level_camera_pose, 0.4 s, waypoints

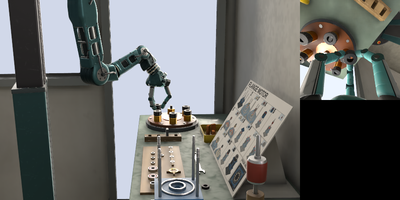R 26 394 1581, 0 100 0, -100 0 1, 29, tips 0 -23 151, 21 12 152, -19 11 151. Camera 505, 0 23 97, 100 2 0
R507599645500600500400500501029t500500500i500500500m500500500

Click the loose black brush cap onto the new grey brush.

R518598669500600500400500501014t500526486i467481476m531483479
